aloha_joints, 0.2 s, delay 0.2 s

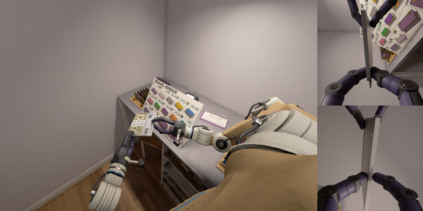R joints 13 72 -78 110 51 16 57, 394 -298 232, 84 54 5, 0 -9 100, 6, tips 0 -12 146, 0 11 147. L joints 35 0 -88 86 31 -22 36, 406 -182 229, 66 -75 -8, -12 0 -99, 0, tips 0 6 145, 0 -7 146. Torso joints 696. Base. Head -40 39. Camera 79 -59 666, 59 -50 -63, -65 -76 0
[0.603, -0.002, -1.540, 1.504, 0.545, -0.392, 0.621, 0.00, 0.000, 0.006, 0.145, 0.000, -0.007, 0.146, 0.230, 1.251, -1.370, 1.926, 0.896, 0.284, 0.999, 0.05, 0.000, -0.012, 0.146, 0.000, 0.011, 0.147, 0.696, 0.000, 0.000, 0.000, -0.701, 0.681]

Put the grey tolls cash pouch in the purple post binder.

[0.603, -0.001, -1.540, 1.505, 0.545, -0.393, 0.620, 0.00, 0.000, -0.021, 0.126, 0.000, 0.036, 0.112, 0.230, 1.250, -1.370, 1.926, 0.896, 0.284, 0.999, 0.21, 0.000, -0.022, 0.146, 0.000, 0.021, 0.146, 0.696, 0.000, 0.000, 0.000, -0.699, 0.681]
